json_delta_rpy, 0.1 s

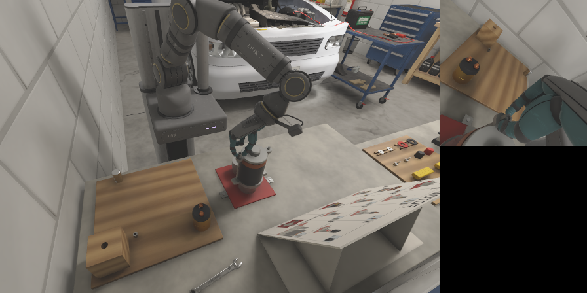R 451 99 996, 0 0 -100, -28 -96 0, 4, tips 13 28 104, 13 51 106, 6 37 54. Base. Camera 799 -112 1379, -68 30 -67, 37 93 4

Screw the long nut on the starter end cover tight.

{"arm": {"position": {"x": 0.8, "y": -0.6, "z": -0.1}, "rotation": {"roll": 0.1, "pitch": 0.0, "yaw": 11.2}, "grip": 0.08}}
